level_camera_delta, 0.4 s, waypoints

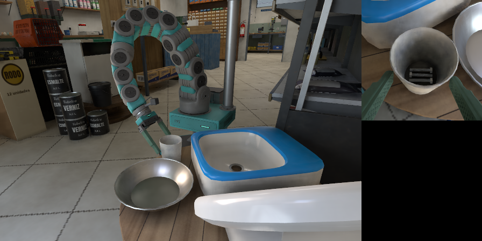R -71 376 690, 55 74 -37, -56 0 -83, 80. Camera 775, -1 37 93, 100 3 0

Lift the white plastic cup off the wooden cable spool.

R524533484500500501500
